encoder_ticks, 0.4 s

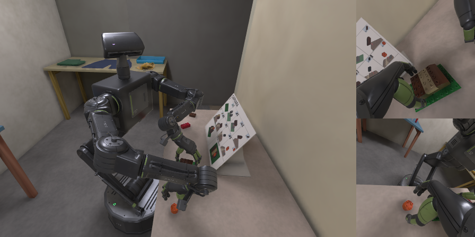R joints 95 43 -111 66 121 -106 -144, 454 -329 56, -1 -1 -100, -97 24 0, 62, tips 15 8 124, 23 86 125, 6 86 125, -10 40 66, -21 39 60. L joints 82 -4 -92 96 46 -100 105, 426 -117 62, 0 0 -100, -99 -13 0, 77, tips 15 0 124, 24 -92 125, 6 -92 125, -10 -40 61, -22 -40 55. Torso joints 313. Base. Camera 607 -697 680, -32 79 -52, 92 39 2
3125,2533,785,2798,3428,841,410,62,15,8,124,23,86,125,6,86,125,-10,40,66,-21,39,60,2982,2003,997,3144,2575,913,3241,77,15,0,124,24,-92,125,6,-92,125,-10,-40,61,-22,-40,55,313,0,0,2048

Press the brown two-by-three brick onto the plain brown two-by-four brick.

3124,2532,784,2798,3428,842,410,62,15,8,124,23,86,125,6,86,125,-10,40,66,-21,39,59,2975,2029,1001,3186,2591,839,3337,75,15,-2,124,24,-92,125,6,-91,125,-10,-40,64,-21,-39,58,313,0,0,2048
